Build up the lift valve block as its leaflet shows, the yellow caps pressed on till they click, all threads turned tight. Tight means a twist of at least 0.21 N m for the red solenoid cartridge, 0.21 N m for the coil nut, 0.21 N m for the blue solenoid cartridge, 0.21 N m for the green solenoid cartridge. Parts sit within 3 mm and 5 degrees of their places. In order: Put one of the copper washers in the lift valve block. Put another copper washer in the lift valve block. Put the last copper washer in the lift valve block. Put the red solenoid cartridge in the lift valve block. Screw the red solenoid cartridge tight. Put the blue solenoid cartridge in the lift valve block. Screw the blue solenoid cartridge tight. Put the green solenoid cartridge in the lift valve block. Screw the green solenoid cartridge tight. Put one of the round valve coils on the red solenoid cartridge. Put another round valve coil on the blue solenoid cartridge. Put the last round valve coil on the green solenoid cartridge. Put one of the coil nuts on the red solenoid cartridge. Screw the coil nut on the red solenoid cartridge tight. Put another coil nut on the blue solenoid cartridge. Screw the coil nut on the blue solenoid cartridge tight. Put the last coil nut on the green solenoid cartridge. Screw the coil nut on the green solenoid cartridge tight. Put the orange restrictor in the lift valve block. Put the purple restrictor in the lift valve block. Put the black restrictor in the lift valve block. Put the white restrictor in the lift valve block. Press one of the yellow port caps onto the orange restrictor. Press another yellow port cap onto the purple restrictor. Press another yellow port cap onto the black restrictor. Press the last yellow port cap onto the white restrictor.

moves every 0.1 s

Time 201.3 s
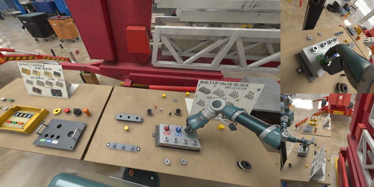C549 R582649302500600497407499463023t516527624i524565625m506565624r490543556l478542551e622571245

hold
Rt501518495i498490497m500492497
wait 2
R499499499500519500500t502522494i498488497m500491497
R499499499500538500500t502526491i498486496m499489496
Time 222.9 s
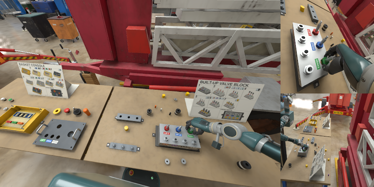C548 R583650302497600499432499573024t515527624i524568626m505564625r490543556l478542551e626560221

R497500499500473500500t500498500i500501500m500502500
R497500499500466499500t500497500i500502500m500503500
R497500499500455499500t500495500i500505500m500506500r500499501l500500501
R497499499500448500500i500505499m501507500r500498503l500498504
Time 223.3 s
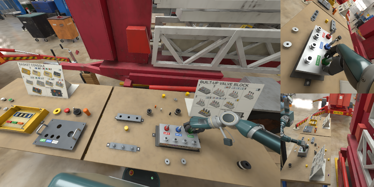C548 R582650302498600497403499524033t514523624i524571626m505570625r490543557l478542551e625565229

R498499500500446500500r500497504l500499503e493514541
R498499500500446499500m501502500r500499506l500499504
R498499500501446498500i500500501l500500503
R498500499500446498500i500499500r500500502l500500503
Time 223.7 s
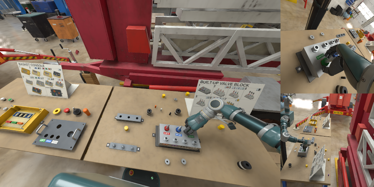C549 R582650302500600498415499447037t514521624i524574626m506573625r490541563l478540556e621571246

R499500499500446498500i500499500r500500502l501500502e485506539
R500500500500446498500r500500502
R500499499500445498500t501501500i500499500r500500503l501499502
R499500499500445498500t500504500i500495500m500496500e489499524
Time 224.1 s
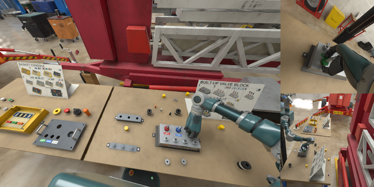C549 R582650301502600498479499402036t515522624i524572625m506573625r490541565l479540559e616573260

R500499499501447498500
R500499500500478499500t500504500i500495500m500496500
R499500500500521499500t500504500i500495500m500496500
R500501500500547499500t500499500m500496500
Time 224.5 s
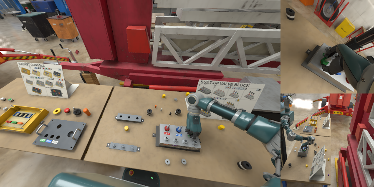C549 R582650301503600498488499401026t514526624i524566626m506567625r490541566l479539559e615573263

R500501500500554500500t501500500i500499500m500498500e510499480
R500500500500555500500t502512497i499495498m500496498r500500499l500500499
R499499499501554500500t503524493i498490497m499492497r500500497l500500497
R499499499501554501500t504530490i498487496m499490496l501500497
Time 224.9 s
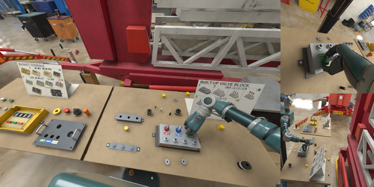C549 R582650302501600497421499439023t514526624i524565625m506564624r490540564l478540557e619572252

R499499499501555501500i498487496r500500497
R499499498500555501500i498486495m500491496r500500497l501501498e513486458
R499499498500555501500l500500498
R499499498500555500500r500500497l500500498
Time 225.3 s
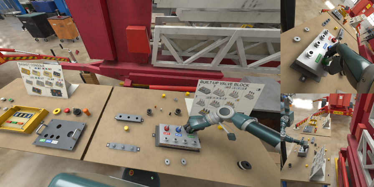C549 R582650302499600496401499516022t513527624i524565625m506564624r490540561l479540555e624567235

R499498498501554500500t506526491i498486496m500492497l500500498
R499498498501546501500t506525492i498487496r500501497l500501498
R499498498501535501500t506524492l500501498
R498499499501528500500t505522493m500492497r500501498l500501498
